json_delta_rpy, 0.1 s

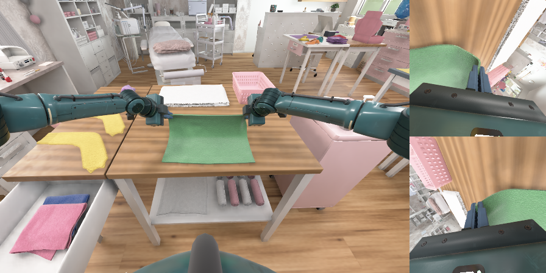R 703 -181 901, 70 7 -71, -71 -1 -71, 3. L 701 151 903, 66 -36 -66, 71 2 70, 3. Base. Head 0 40. Camera 114 0 1281, 77 0 -64, 0 -100 0

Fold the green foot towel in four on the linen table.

{"right": {"position": {"x": -8.3, "y": -0.3, "z": 0.2}, "rotation": {"roll": -0.1, "pitch": -0.5, "yaw": 0.0}, "grip": 0.00}, "left": {"position": {"x": -8.1, "y": 0.2, "z": 0.2}, "rotation": {"roll": 0.0, "pitch": -0.6, "yaw": 0.0}, "grip": 0.01}}
